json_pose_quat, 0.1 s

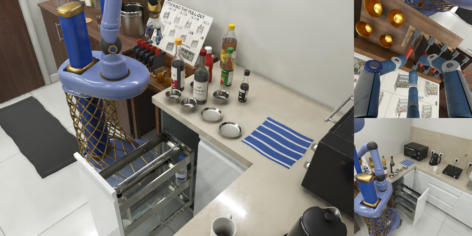R 133 326 636, -1 0 -100, -92 40 1, 27, tips 0 -22 146, 19 11 146, -19 11 146. Base. Camera 980 -1163 1480, -33 69 -65, 90 43 1
{"arm": {"position": [0.133, 0.326, 0.636], "rotation": [0.005, 0.547, -0.837, -0.001], "gripper": 0.027, "thumb": [0.000, -0.022, 0.146], "index": [0.019, 0.011, 0.146], "middle": [-0.019, 0.011, 0.146]}, "base": [0.000, 0.000, 0.000]}

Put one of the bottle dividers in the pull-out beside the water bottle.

{"arm": {"position": [0.132, 0.326, 0.613], "rotation": [0.004, 0.569, -0.822, -0.003], "gripper": 0.028, "middle": [-0.019, 0.012, 0.146]}}
